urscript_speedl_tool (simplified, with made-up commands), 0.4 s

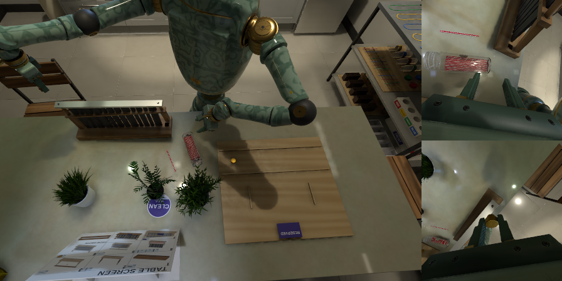R -658 657 594, 0 100 -2, -80 1 60, 26. L -39 870 559, -56 82 13, -14 -25 96, 50. Base. Camera 1013, 2 88 48, 100 -2 0

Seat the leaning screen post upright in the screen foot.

right: speedl(in_tool([0.000, 0.000, 0.000, 0.00, 0.00, 0.00]), a=5)
right: rq_move(255)
left: speedl(in_tool([0.157, 0.173, 0.104, -0.20, 0.55, 0.24]), a=5)
left: rq_move(138)
set_base([0.000, 0.000, 0.000])
